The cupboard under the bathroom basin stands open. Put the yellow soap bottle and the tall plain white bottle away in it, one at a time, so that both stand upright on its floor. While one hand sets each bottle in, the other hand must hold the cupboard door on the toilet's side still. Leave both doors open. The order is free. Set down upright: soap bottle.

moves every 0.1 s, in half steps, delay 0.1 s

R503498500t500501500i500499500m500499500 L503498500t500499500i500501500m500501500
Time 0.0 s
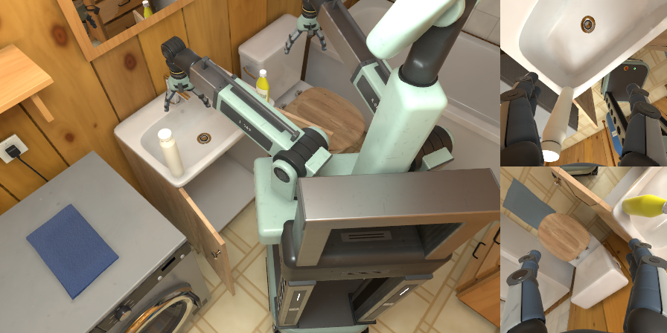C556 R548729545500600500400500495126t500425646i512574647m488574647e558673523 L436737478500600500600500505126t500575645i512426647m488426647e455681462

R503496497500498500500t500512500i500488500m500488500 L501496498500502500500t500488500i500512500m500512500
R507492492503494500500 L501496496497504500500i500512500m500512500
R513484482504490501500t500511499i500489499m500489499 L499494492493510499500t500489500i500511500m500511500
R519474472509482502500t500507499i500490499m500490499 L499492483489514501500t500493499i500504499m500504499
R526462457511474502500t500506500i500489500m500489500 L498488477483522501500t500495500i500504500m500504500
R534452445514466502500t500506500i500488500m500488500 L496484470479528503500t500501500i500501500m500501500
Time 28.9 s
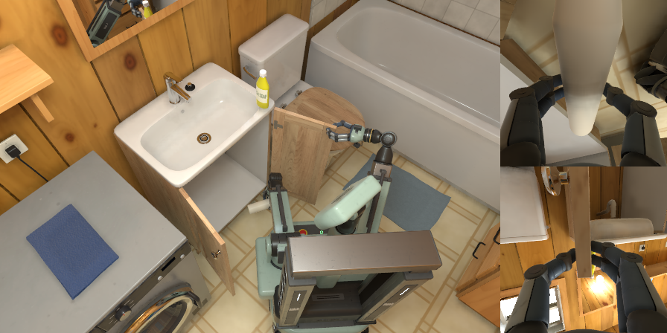C556 R581805504411521540459500409012t500485645i512515646m488515646e631810462 L511958497490599493532497405049t500533645i512468646m488467647e518890477

L410438525523472470500
L421448524526474470500
L431456525528474471500
L440460527530474471500
L446464530530474471500
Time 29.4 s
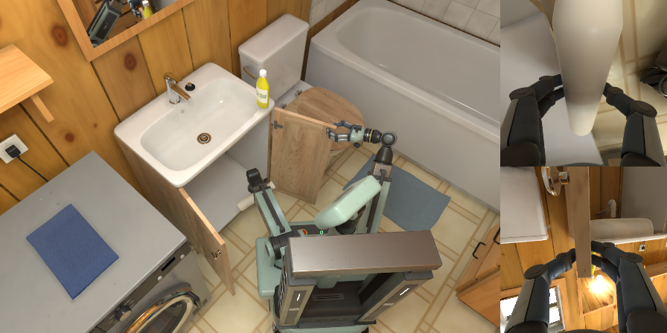C556 R581805504411521540459500409012t500485645i512515646m488515646e631810462 L497948502508599507548502412049t500533645i512468646m488467647e501884474

L450466534532474472500
L453468536531474474500
L458470540531472474500
L461472543531472474500
L462472547531472474500
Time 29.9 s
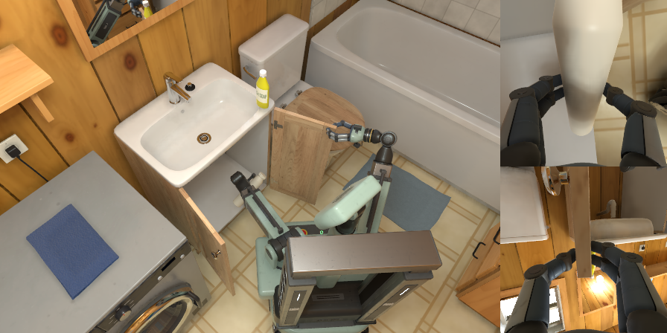C556 R581805504411521540459500409012t500485645i512515646m488515646e631810462 L487942509524592530563509423049t500533645i512468646m488467647e486882469

L464474551531472474500
L463474552531472474500
L463474552532472472500
L462474554533474473500
L460474556533474473500
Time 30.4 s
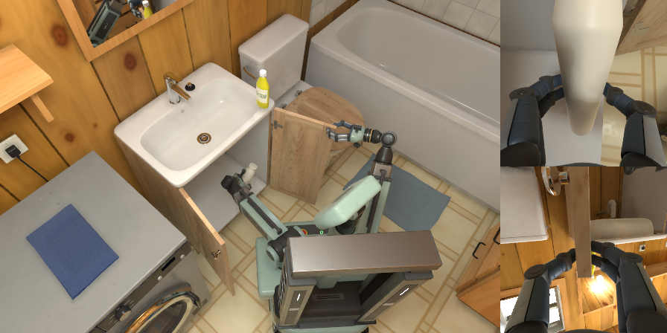C556 R581805504411521540459500409012t500485645i512515646m488515646e631810462 L480936520532577555580510440049t500533645i512468646m488467647e475886467

L459476557535476475500
L458478559536478473500
L454482560536478473500
L454488560538478474500
L454496560536480476500
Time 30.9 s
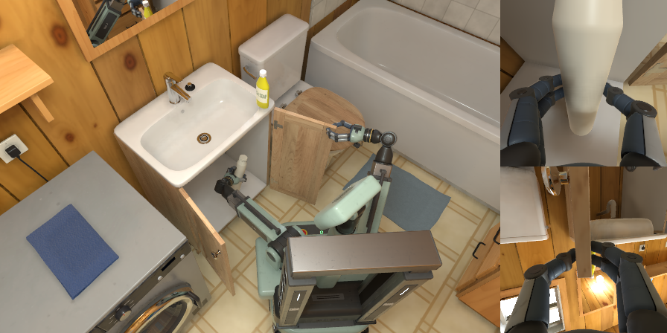C556 R581805504411521540459500409012t500485645i512515646m488515646e631810462 L472932532534555576589506455049t500533645i512468646m488467647e467894468

L453506557535482477500
L454516553531484479500
L458524549527488481500
L467532538520490486500
L477538527515494492500
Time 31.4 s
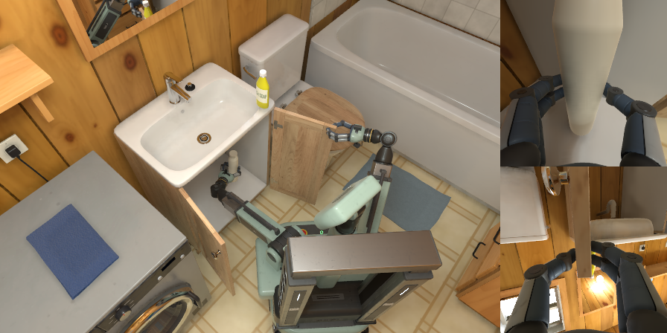C556 R581805504411521540459500409012t500485645i512515646m488515646e631810462 L463934544532532589594501466048t500533645i512468646m488467647e460907472

L486536517510496495500
L492530509505496497500
L496518505
hold
hold
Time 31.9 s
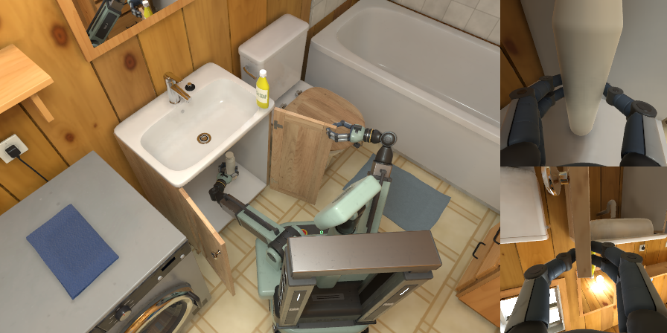C556 R581805504411521540459500409012t500485645i512515646m488515646e631810462 L460940547530526592595500469048t500533645i512468646m488467647e458915474

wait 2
L500500500
L500502500
L500506500
L500508500
L500510500
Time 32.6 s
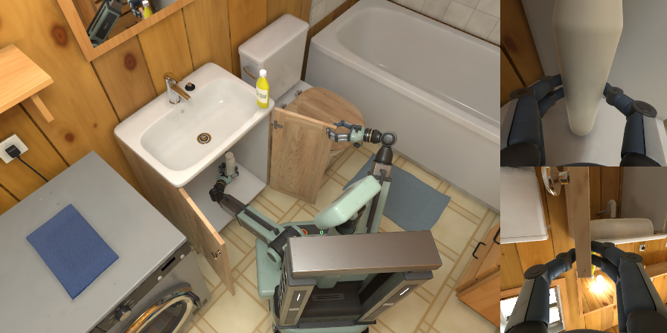C556 R581805504411521540459500409012t500485645i512515646m488515646e631810462 L460941547530526592595500469048t500533645i512468646m488467647e458916474

L500510500
L500512500
L500512500
L500498500
hold
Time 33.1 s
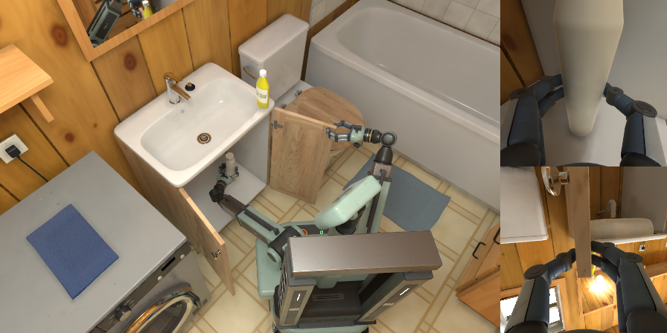C556 R581805504411521540459500409012t500485645i512515646m488515646e631810462 L460942547530526592595500469048t500533645i512468646m488467646e458917474

hold
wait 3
Lt500483496i500514497m500514497
L498498496t500494499i500505499m500505499
L496496489t500501500i500499500m500499500
L493492478497500500500t500503500i500497500m500497500
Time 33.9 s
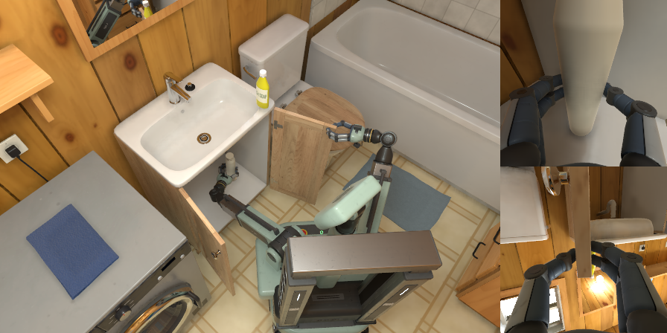C556 R581805504411521540459500409012t500485645i512515646m488515646e631810462 L460942547530526592595500469050t500534645i512468646m488466646e458916474

L485484459493502502500t500504500i500495500m500495500
L481476439488504505500t500517500i500483500m500483500
L487466423479510506500t500520500i500481500m500482500
L497460411468516507500t500515500
L517456409459520507500
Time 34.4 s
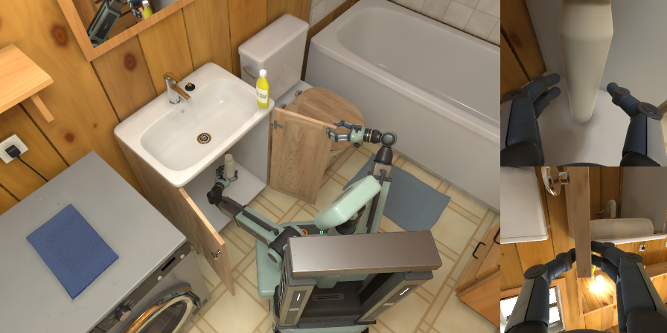C556 R581805504411521540459500409012t500485645i512515646m488515646e631810462 L458939538531531590595500468078t500548646i512454647m488453647e456911467

L533456410455522509500m500498500
L545458417454524513500i500499500
L551460425456528515500
L558460436457530519500
L560458446461532521500t500499500i500501500
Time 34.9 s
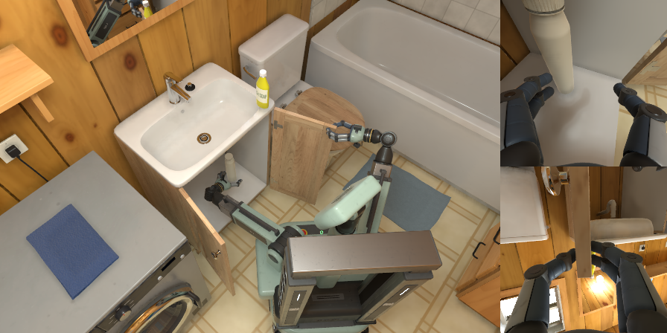C556 R581805504411521540459500409012t500485645i512515646m488515646e631810462 L464932521540557572589496455091t500555646i512447646m488447647e458892461

L563456454464534524500t500493500i500505500m500504500
L562456458465534525500t500497500i500504500
L562456461469536526500t500492500i500507500m500506500
L561456463471536528500t500501500i500501500m500501500
L558456466472536529500t500496500i500505500m500505500
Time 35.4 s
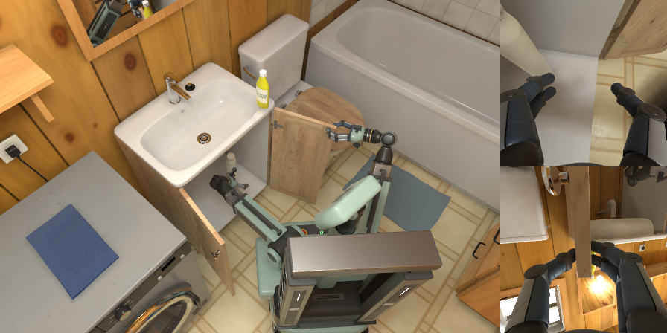C556 R581805504411521540459500409012t500485645i512515646m488515646e631810462 L477924510541580544576496435080t500549646i512452646m488451647e470873465

L557454467474536530500t500503500i500498500m500499500
L554452470475538532500
L553450472478538531500
L549448476478538531500
L547446479481538531500
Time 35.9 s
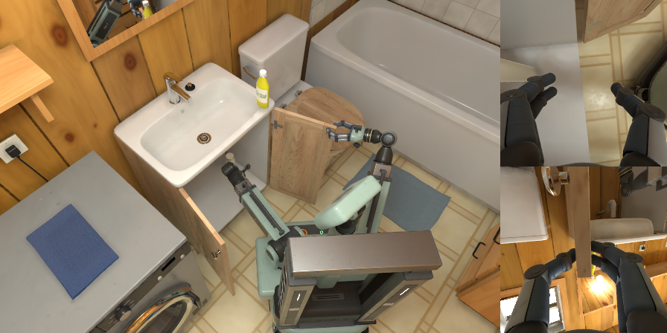C556 R581805504411521540459500409012t500485645i512515646m488515646e631810462 L487916504532592522561498421083t500551646i512451646m488451647e481862470

L541444485483540533500
L539440489485540532500
L533436492487540534500
L532434493490540533500
L530432496491540535500
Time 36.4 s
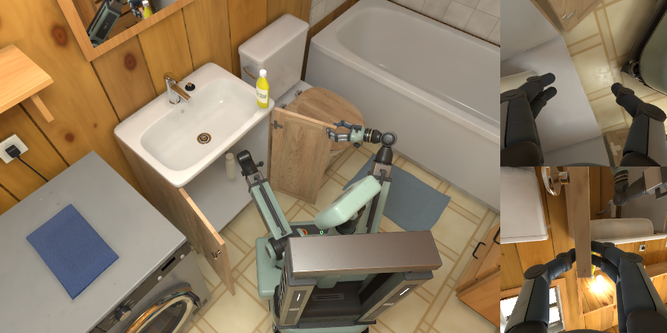C556 R581805504411521540459500409012t500485645i512515646m488515646e631810462 L495904500512599504536499407083t500551646i512451646m488451647e499849476

L528430501493542533500
L527428502494542534500
L526426504494542534500
L527424505497540534500
Rt500514494i500488495m500488495 L527422505500540534500
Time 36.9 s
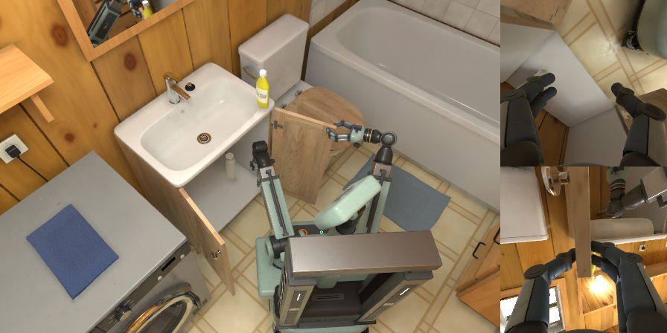C556 R581805504411521540459500409012t500485645i512515646m488515646e631810462 L500892500492600499511500401083t500551646i512451646m488451647e510840478

Rt500505499i500496499m500496499 L529420506503540534500
Rt500499500i500501500m500501500 L530418508504542535500
Rt500497500i500503500m500503500 L533414507504542535500
R500498500t500495500i500505500m500505500 L536408507507542535500
R508498497t500482500i500518500m500518500 L539400507508540533500
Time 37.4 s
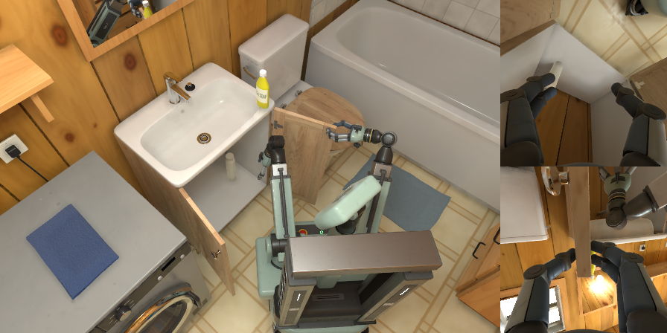C556 R581805504411521540459500409017t500483645i512517646m488517646e631810462 L505874501467594507480501402083t500551646i512451646m488451647e528828475

R521498491t500480500i500519500m500519500 L543396505511540533500
R538500483t500485500i500515500m500515500 L547390503511538533500
R553500475i500507500m500507500 L552388500511536530500
R560500473 L551396499509530523500
R558498473 L546410495507524516500
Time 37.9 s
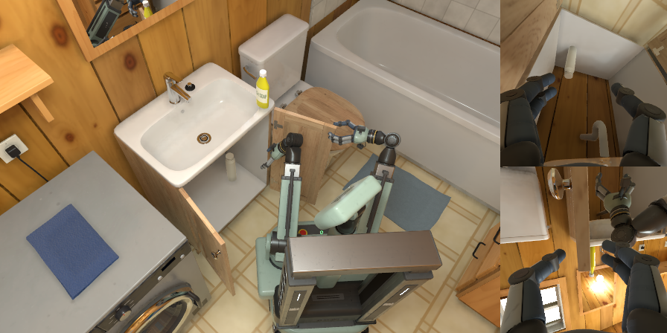C556 R587805501411521541459500409055t500464645i512535646m488535646e636810460 L514854503452584524455500411083t500551646i512451646m488451647e541816468

R547498479 L535432496505516510500
R536498483 L525452495503510505500
L514472496502506504500
hold
hold
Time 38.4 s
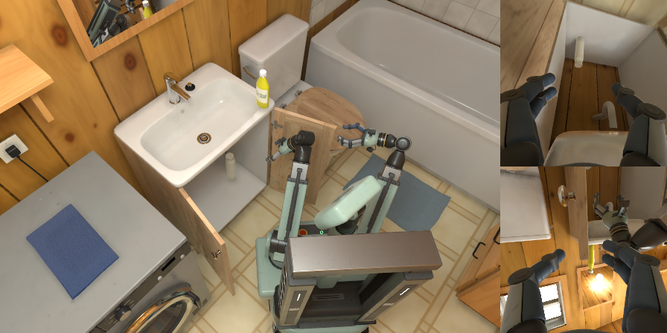C556 R594805498411521540459500409055t500463645i512536647m488536647e641810457 L520842502449580532447500415083t500551646i512451646m488451647e546810465

hold
hold
R500496500 L500496500
R500490500e500492500 L500490500e500490500
R500480500e500480500 L500478500e500480500
R500466500e500468500 L499466502e499466502
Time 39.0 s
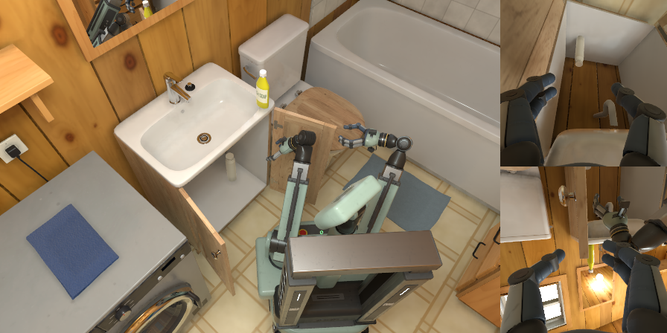C556 R595804497411521540459500409055t500463645i512536647m488536647e642809457 L520841502449580532446500416083t500551646i512451646m488451647e547809464

R500454500e500456500 L499454502e499454502
R500442500e500444500 L499444502e499444502
R500432500e502434501 L500432500e502434501
R500422500e500424503 L500422500e500424503
R499426502e500428503 L500424500e502428501
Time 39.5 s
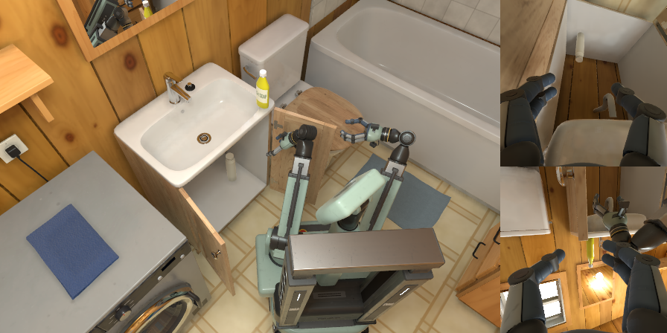C556 R595794497411521540459500409055t500463645i512536647m488536647e642801457 L520831502449580532446500416083t500551646i512451646m488451647e546801465

R499430502e500432503 L500432500e502432501
R499434502e500436500 L500434500e500436500
R500440500e500442500 L500442500e500444503
R500442500e500444500 L500442500e500442500
R500442500e500442500 L500442500e500442500
